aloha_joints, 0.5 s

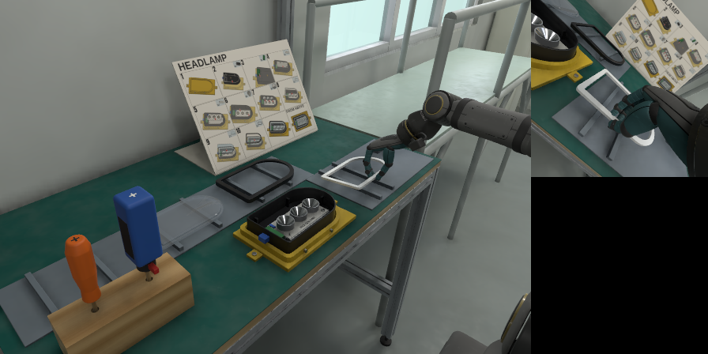R joints 92 67 79 76 -43 54 -28, 471 -342 42, 0 10 -99, 100 4 0, 4, tips 13 31 104, 20 48 105, 5 48 106. Torso joints 419. Base. Camera 115 421 507, 59 -63 -51, -73 -69 1
[1.608, 1.161, 1.376, 1.318, -0.743, 0.945, -0.485, 0.05, 0.013, 0.031, 0.104, 0.020, 0.048, 0.105, 0.005, 0.048, 0.106, 0.419, 0.000, 0.000, 0.000]

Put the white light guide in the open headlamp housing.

[1.604, 1.122, 1.435, 1.289, -0.737, 1.026, -0.456, 0.00, 0.015, 0.047, 0.098, 0.019, 0.040, 0.102, 0.004, 0.040, 0.102, 0.420, 0.000, 0.000, 0.000]
